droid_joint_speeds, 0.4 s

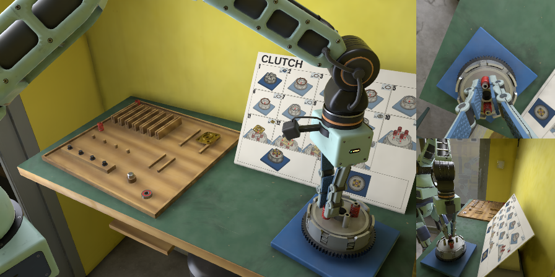R joints 17 51 -28 78 26 57 -16, 526 -331 112, 0 0 -100, 56 83 0, 16. Torso joints 400. Base. Camera 8 -545 610, 59 60 -54, 69 -72 -6

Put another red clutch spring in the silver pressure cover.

[0.01, 0.02, 0.00, -0.03, 0.00, 0.03, 0.01, 0.78, 0.000, 0.000, 0.000, 0.000]
